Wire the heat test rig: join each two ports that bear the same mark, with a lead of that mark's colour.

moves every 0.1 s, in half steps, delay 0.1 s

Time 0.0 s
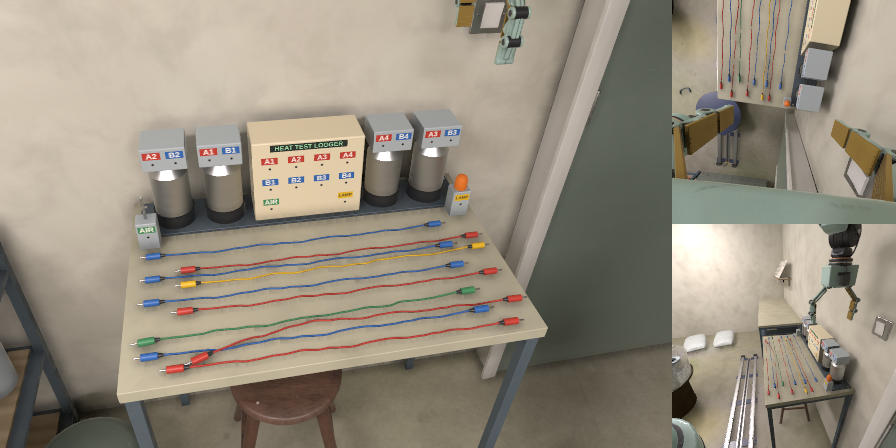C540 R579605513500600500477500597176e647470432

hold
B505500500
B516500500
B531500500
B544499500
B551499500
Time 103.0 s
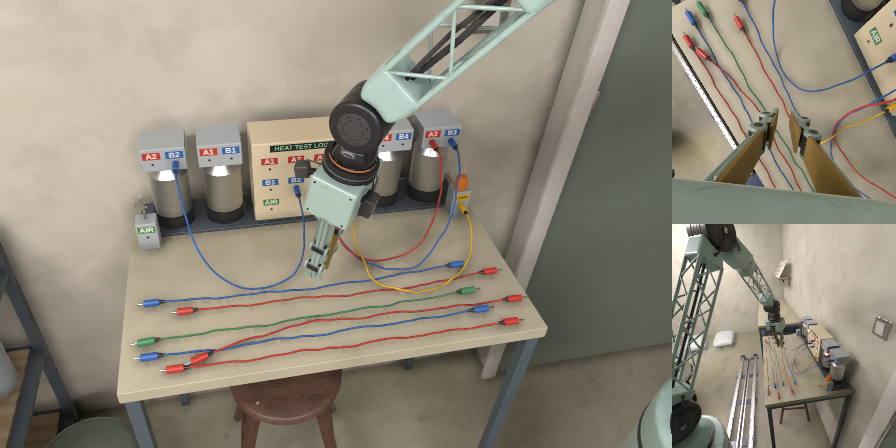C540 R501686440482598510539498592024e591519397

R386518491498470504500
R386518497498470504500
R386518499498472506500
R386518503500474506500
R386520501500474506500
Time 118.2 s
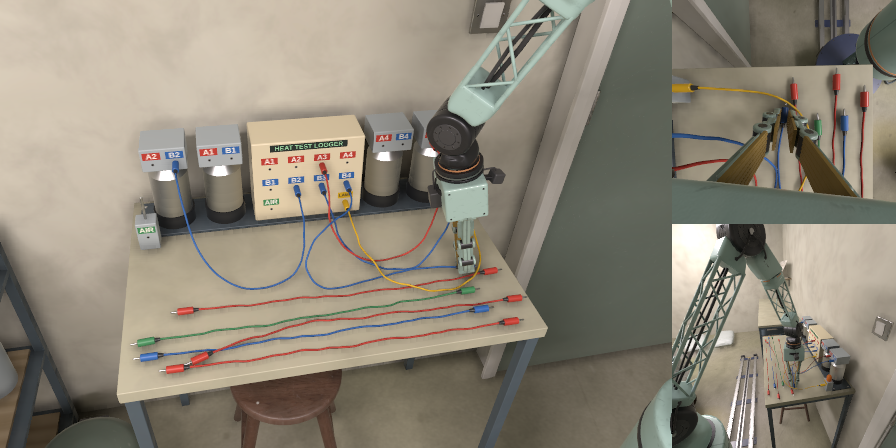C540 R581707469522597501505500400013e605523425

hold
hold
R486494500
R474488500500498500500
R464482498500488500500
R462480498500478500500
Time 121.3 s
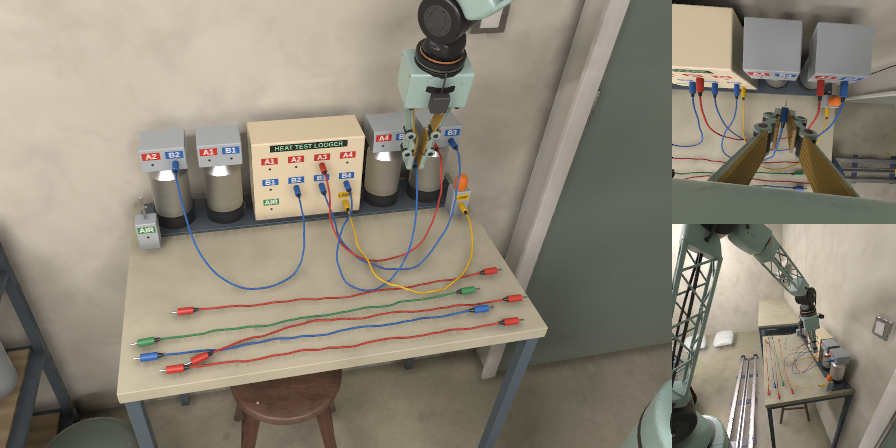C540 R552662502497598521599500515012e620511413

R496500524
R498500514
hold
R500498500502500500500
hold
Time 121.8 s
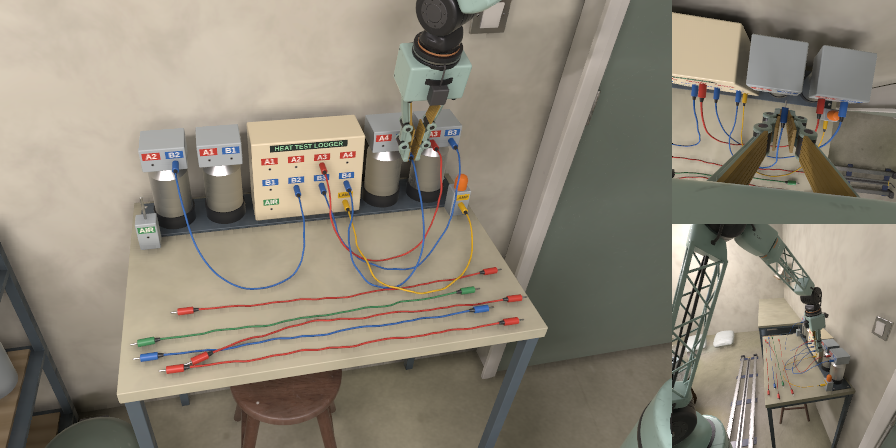C540 R551662508495598521598500522012e619513417

hold
hold
R498500508
R496500516
R496502516
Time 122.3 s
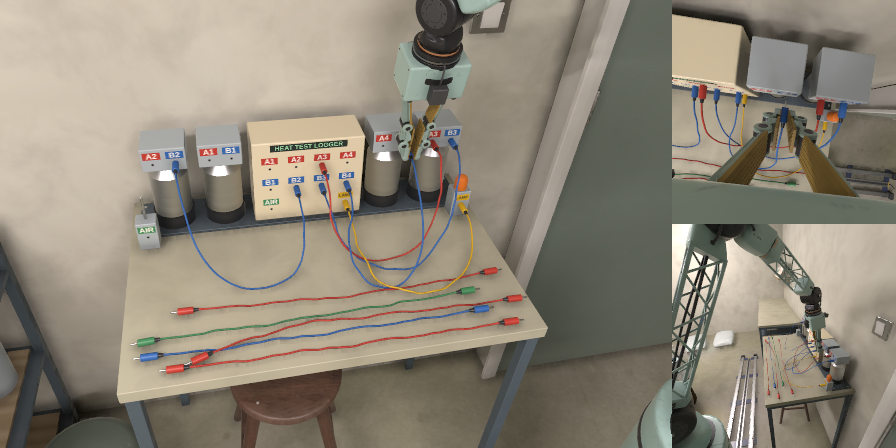C540 R550662509495597522598500522012e619513417

R496500514
R498498512
R498500508
hold
hold
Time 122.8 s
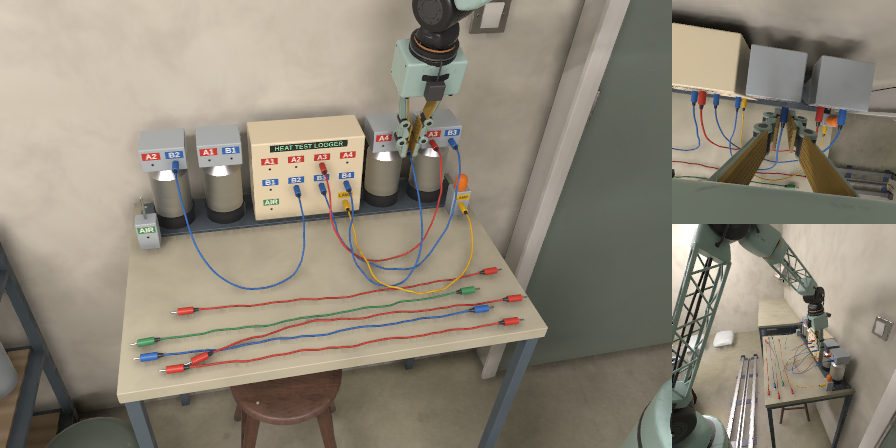C540 R550662511495598521598500522012e618514419

R498500510
R496500520
R494500526
R494500526
R494502524
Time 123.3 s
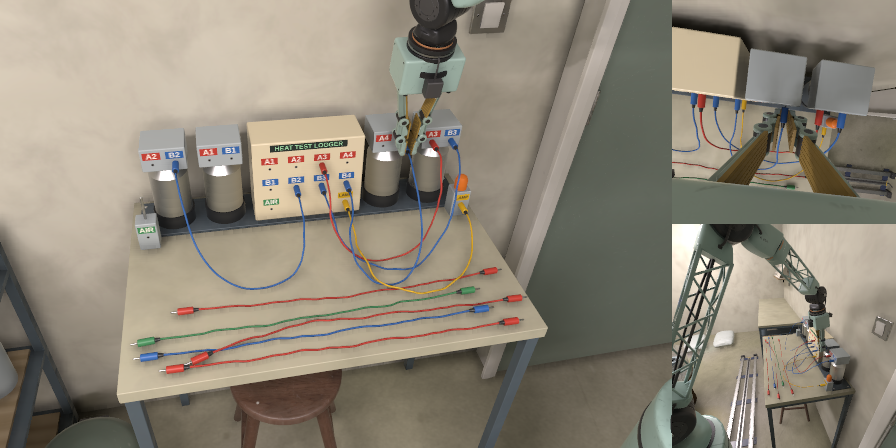C540 R549662514496598520598500521012e617515421

hold
R498500508
R498500502
R500500500
hold
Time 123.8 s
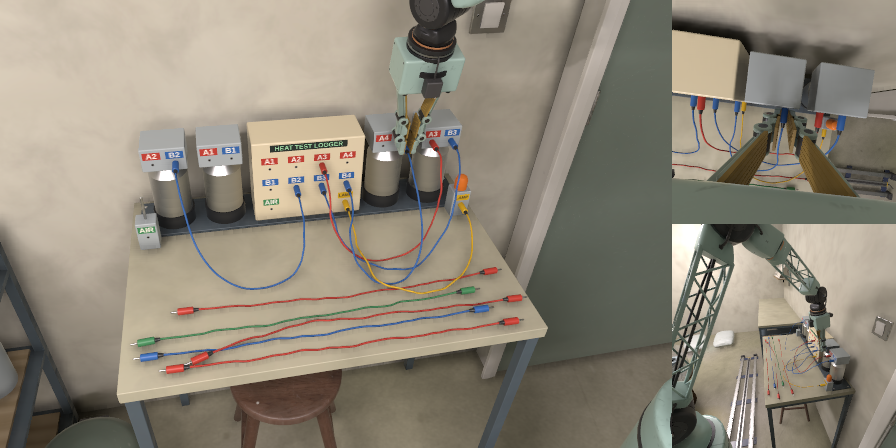C540 R549662514495598521598500522012e618515421

hold
R500500502500500500511
hold
hold
hold
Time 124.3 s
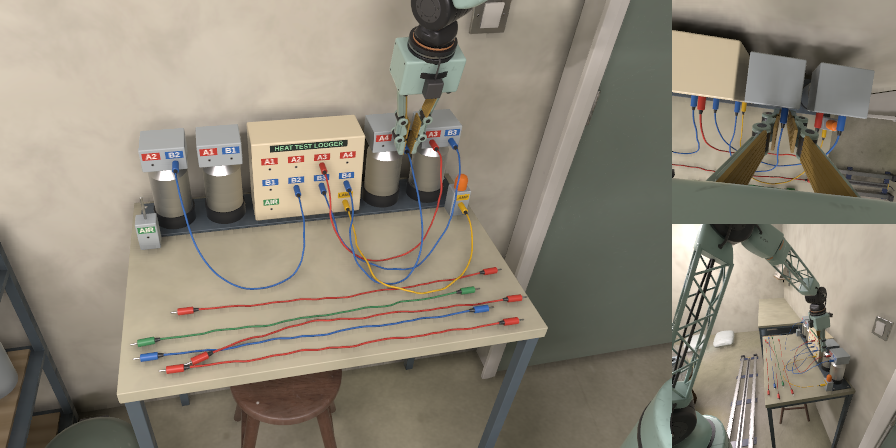C540 R549662514495598522598500522021e618515421

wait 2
R500492498
R500480496
R506464488500504500500
R514456478500514500500
R526456466500524500500
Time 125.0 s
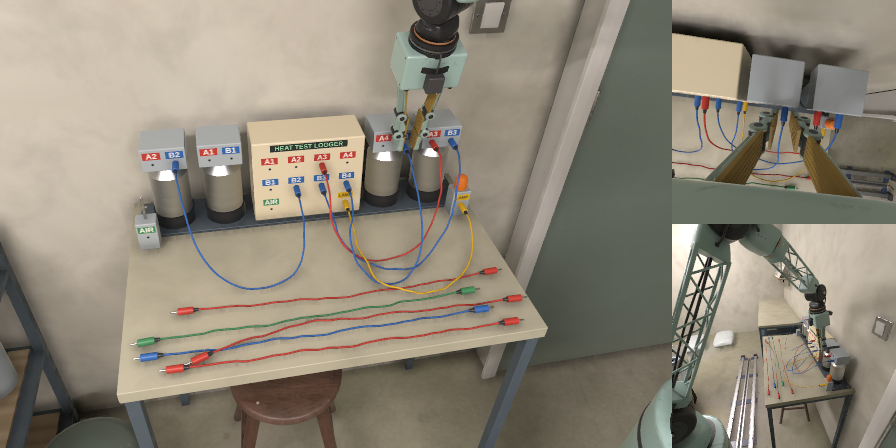C540 R550658513495597522598500521024e619514418

R536464454500532500500
R546480446500536498500
R548498444498538498500
R548514450498538498500
R548524454498538498500
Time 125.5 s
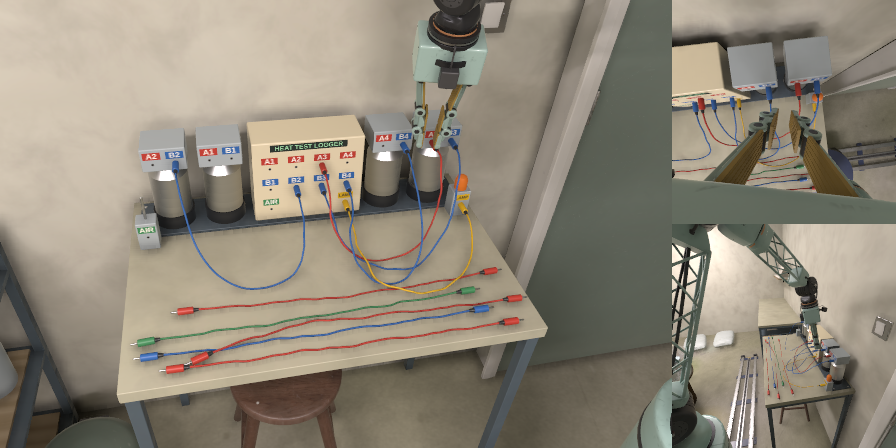C540 R560651501501597523600501492024e627507407

R544530456498538498500
R542534460496538498500
R540538464496536498500
R540542464498536498500
R538544466498538498500
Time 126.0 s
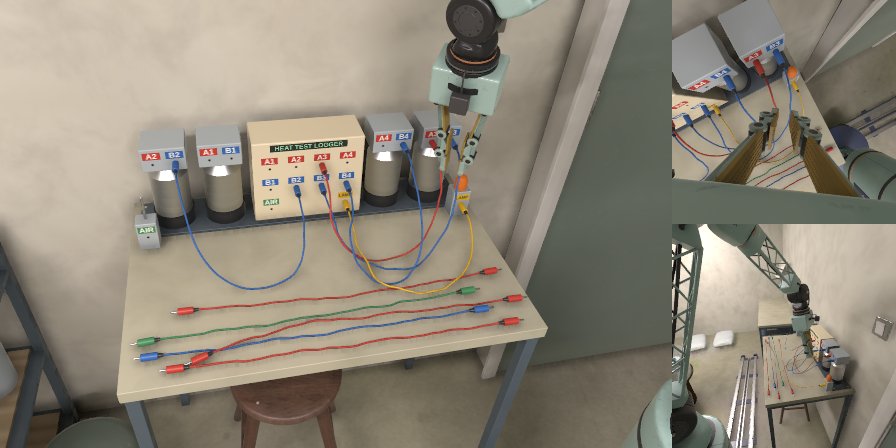C540 R572659490508597521591501458024e629505403

R536544468498538498500
R536546470498536498500
R534548468498536498500
R534550470498538500500
R534550470498538500500
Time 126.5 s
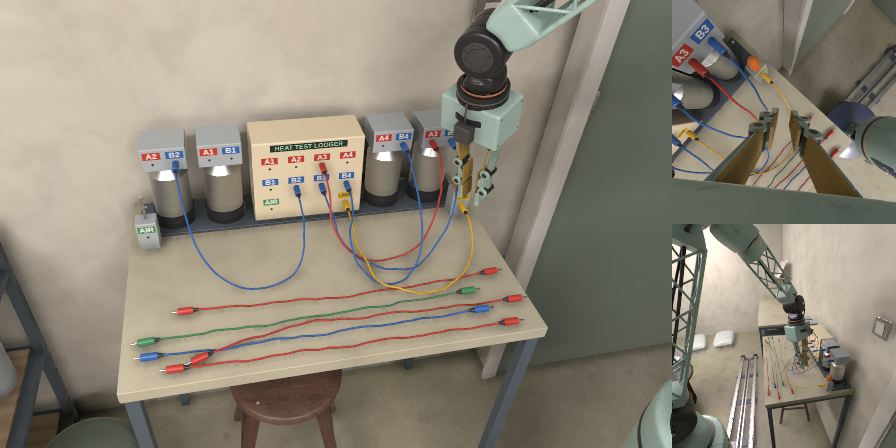C540 R583673481516597516568501427024e626507406

R536550470498536498500
R536554470498536498500
R536556470498536500500
R536556472500536500500
R534554472500534500500
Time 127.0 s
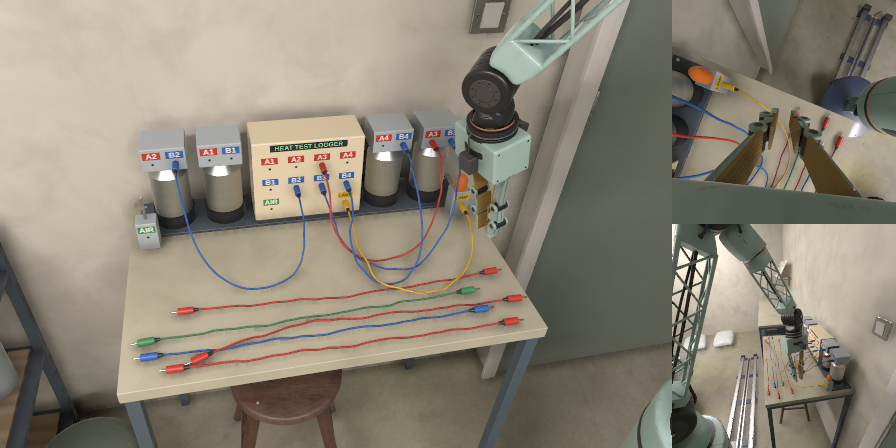C540 R592686473520597510542500409024e623510412

R530546474498528500500
R524534480498518500500
R516526486500508500500
R510514492
R504506496
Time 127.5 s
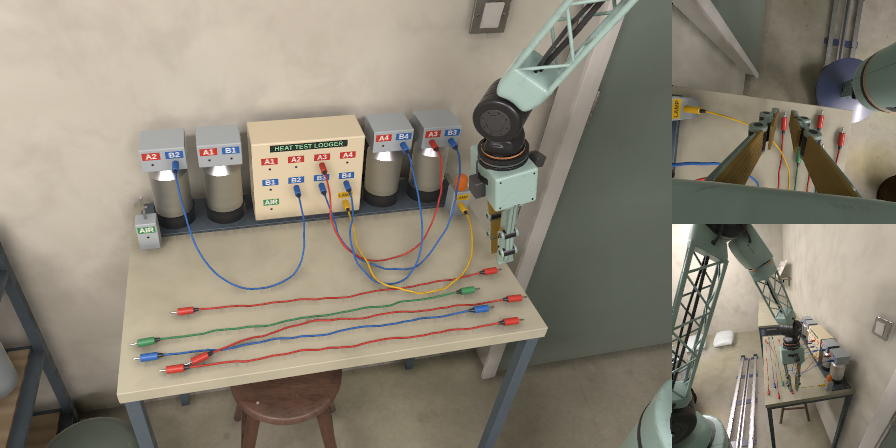C540 R599697467522597505521500402023e620513418

hold
hold
hold
hold
R492508498500498500500
R482518496500496500500
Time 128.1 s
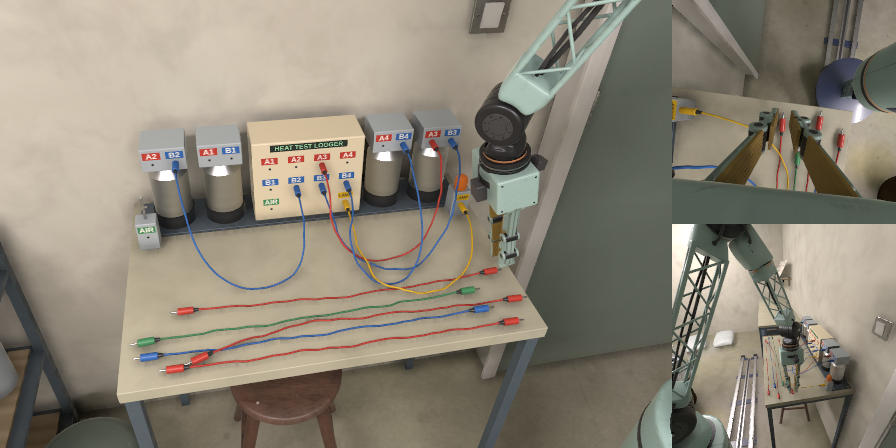C540 R599698467522597505522500402024e619513418

R474528494500494500500
R474532492500494500500
R480530494
R488524498
R496514500
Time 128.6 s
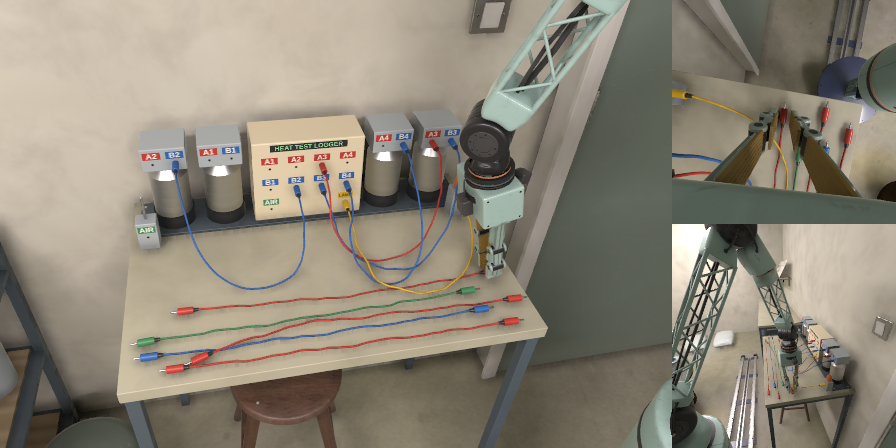C540 R594705465522597506525500403024e612517421

R498506500
hold
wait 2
R500500500500500500476
hold
hold
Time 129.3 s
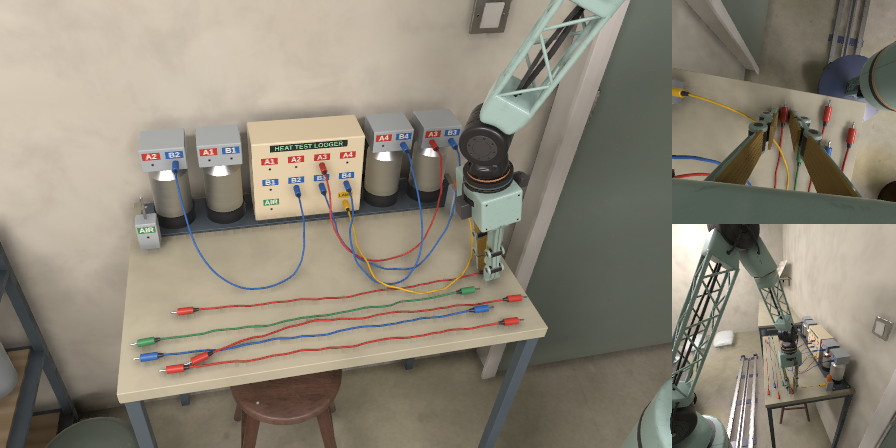C540 R593707465522597506525500403024e611518422

hold
hold
hold
R500492498
R500478498
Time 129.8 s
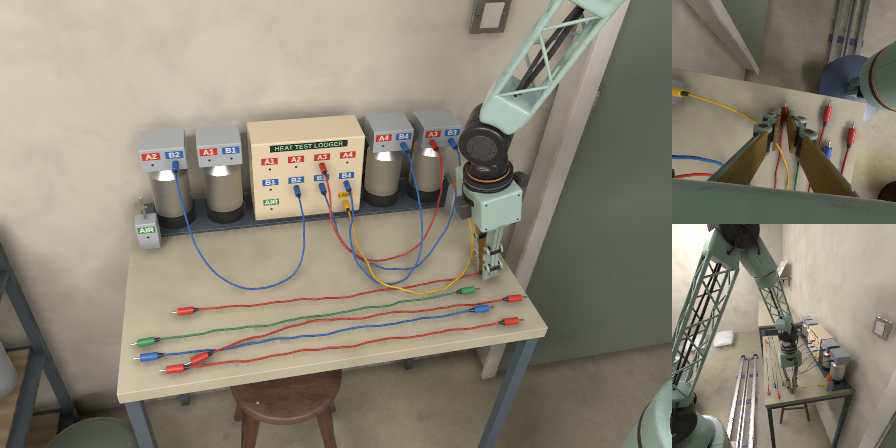C540 R593707465522597506525500403012e611518422

R500460490500496500500
R502444478498488500500
R500430460498482500500
R494422440500476498500
R481422428498474498500
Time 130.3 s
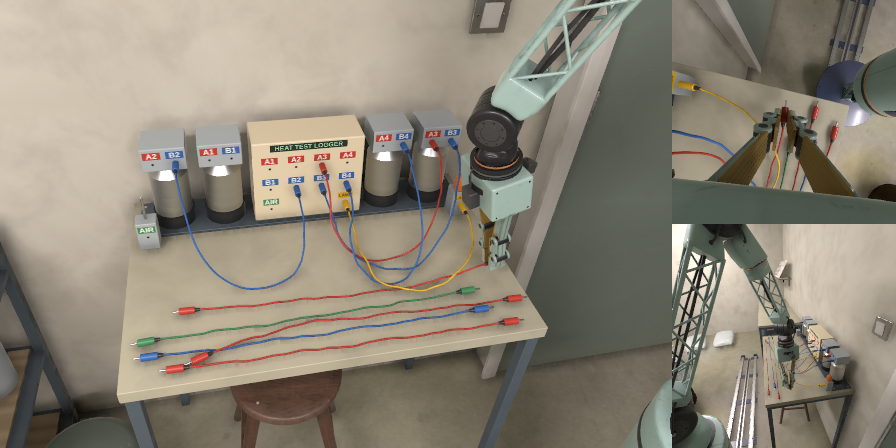C540 R593692459520598509535501406012e622508405

R467426424498472498500
R451432430496472498500
R435438435494470500500
R418444449494470500500
R406450459494468500500
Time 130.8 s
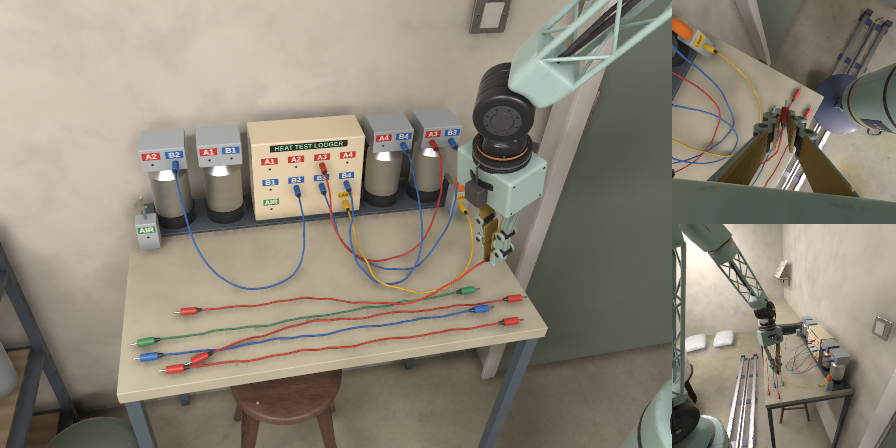C540 R583675442519597515557502418012e630502387

R398458473496468500500
R394466489496468502500
R390472501496466502500
R388478513498466504500
R388484525500466504500
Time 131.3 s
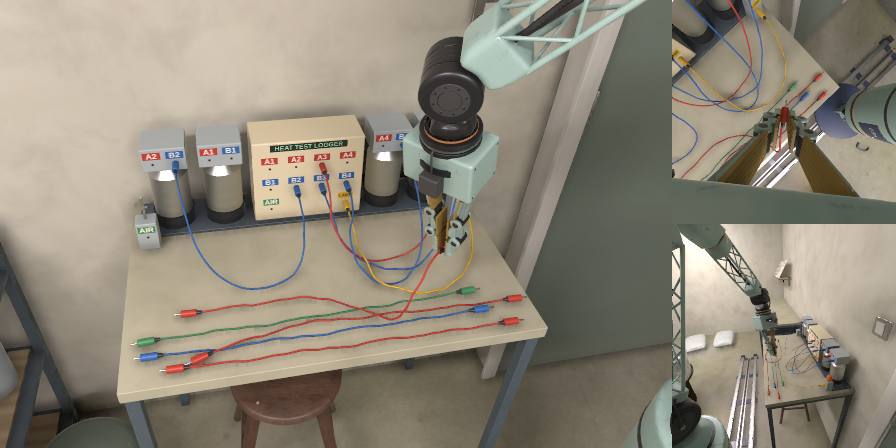C540 R557663436515597518579499439012e623503383

R390488535500466504500
R392496543500466504500
R396500553500466504500
R399504561502466504500
R403508567502466506500
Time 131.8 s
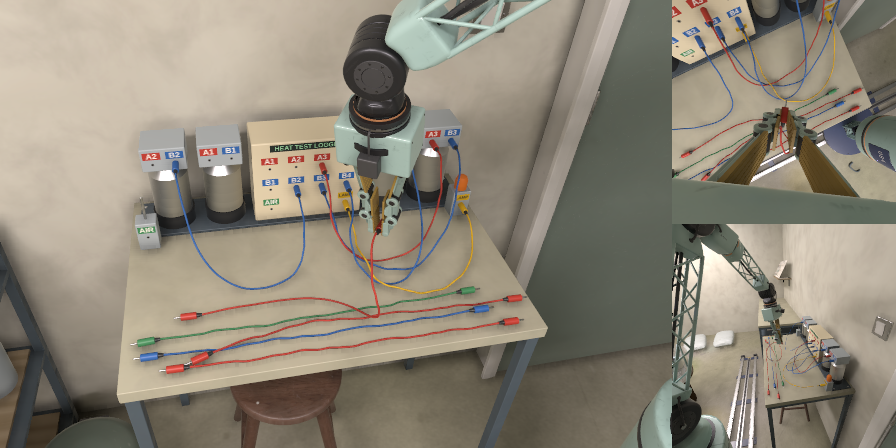C540 R525660446509598520595497469012e604511391

R409514573504468506500
R417518581504468506500
R423524587504468504500
R433526593502468504500
R441528598502470504500
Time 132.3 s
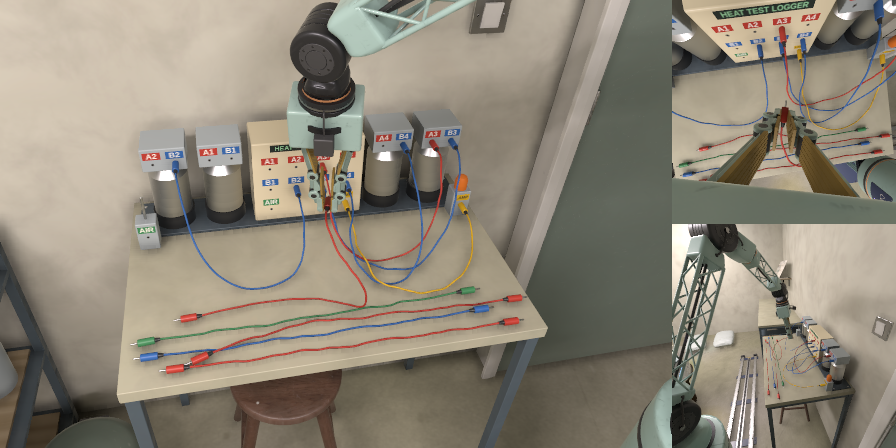C540 R505663464503598521600498495012e592520400

R453530602504472506500
R463528596504476506500
R475522582504480504500
R485514564504488504500
R492508544504494502500
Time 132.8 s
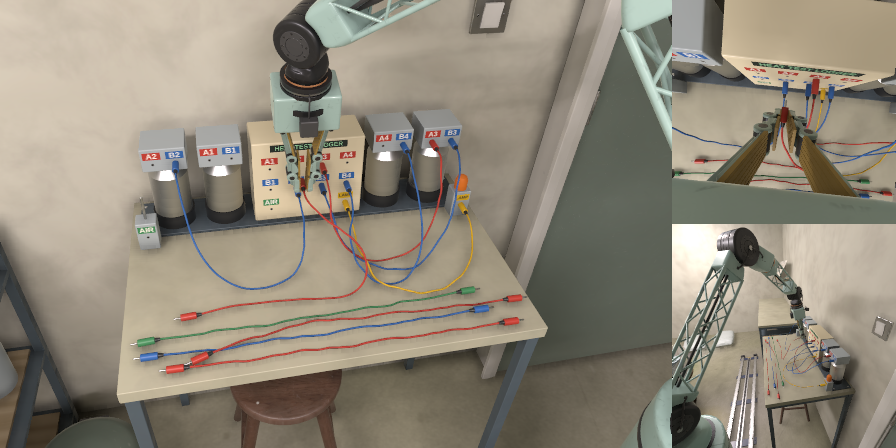C540 R493670488497598520598499519012e583530415

R496504526
hold
hold
hold
hold
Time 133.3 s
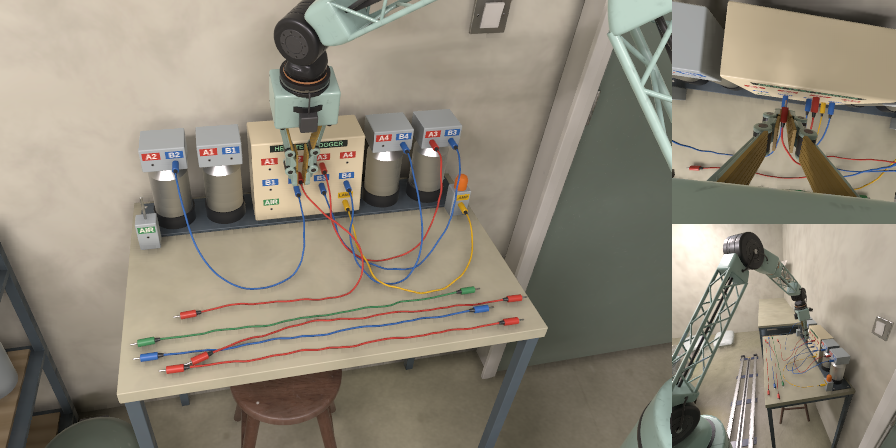C540 R492671494495598522598500522012e582532419

hold
hold
hold
hold
R498498508
